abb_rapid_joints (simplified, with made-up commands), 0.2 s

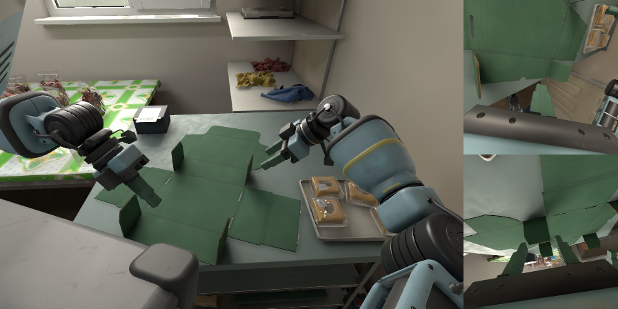R joints 106 37 -67 70 -68 79 -61, 622 -167 108, 1 68 -73, -100 0 -1, 55. L joints 118 45 -83 128 -80 58 -98, 383 38 125, -1 -62 -79, -1 -79 62, 0. Torso joints 401. Base. Camera 115 -225 503, 76 24 -61, 30 -95 -1
T_ROB_R: MoveAbsJ [105.6,37.1,-67.1,69.8,-67.6,79.2,-60.8], v10, fine, tool0;
T_ROB_R: g_MoveTo 55.3;
T_ROB_L: MoveAbsJ [117.6,45.0,-83.3,128.4,-80.3,57.6,-98.3], v10, fine, tool0;
T_ROB_L: g_MoveTo 0.0;
Set_torso [401.3];
Set_base [0.0,0.0,0.0];

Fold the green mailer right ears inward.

T_ROB_R: MoveAbsJ [103.0,36.4,-65.2,66.4,-62.5,76.9,-51.7], v80, fine, tool0;
T_ROB_L: MoveAbsJ [113.8,42.3,-83.4,132.6,-88.6,49.8,-90.6], v300, fine, tool0;
Set_base [0.0,0.1,0.0];
